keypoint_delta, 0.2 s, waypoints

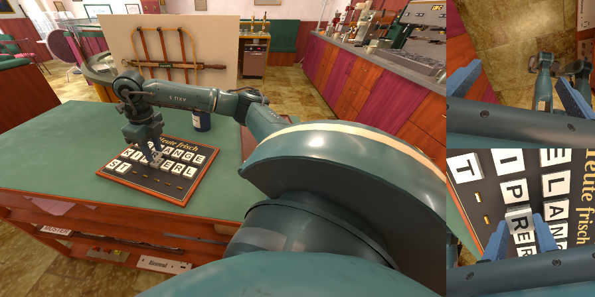R -217 351 396, 0 100 0, 31 0 95, 36. L -430 222 -211, 0 100 0, 57 0 82, 110. Base. Head -55 40. Camera 413, 0 64 77, 100 0 0

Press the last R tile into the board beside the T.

R458502471501500509499500491 L500500500 B500500500
